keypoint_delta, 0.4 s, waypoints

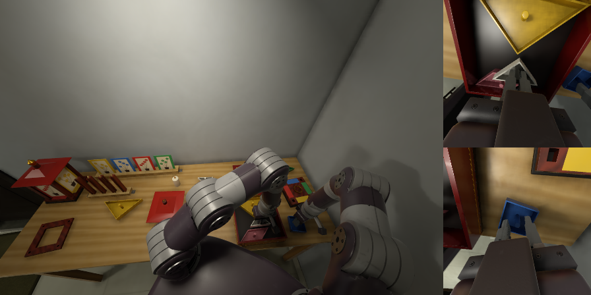R 395 835 287, 0 100 0, 90 0 43, 33. L 190 802 283, -1 100 0, 100 1 10, 11. Base. Camera 888, 0 71 70, 100 0 0

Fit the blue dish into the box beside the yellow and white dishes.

R500514499505500504496499500 L496529497489500499511500501 B500500500
